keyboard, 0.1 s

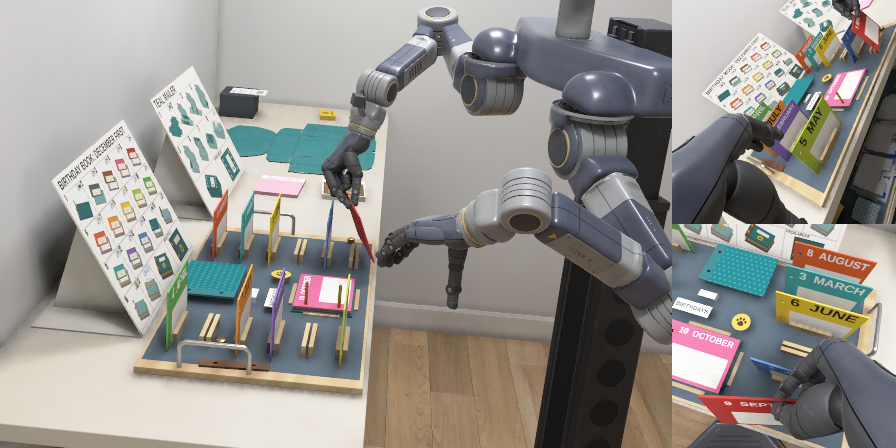R 74 616 1861, 33 82 -46, -90 42 11, 0, tips 14 41 123, 17 52 125, 7 44 68, -9 40 60, -21 39 55. L 171 557 1343, -18 97 18, 70 26 -67, 96, tips 15 12 123, 21 -106 124, 4 -106 125, -13 -107 122, -28 -104 102. Base. Camera 763, 2 34 94, 100 -7 0

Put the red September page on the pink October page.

R> a5 f1 s12 i1 l4 middle 0 0 -2 ring 0 1 -1 little 0 1 -1
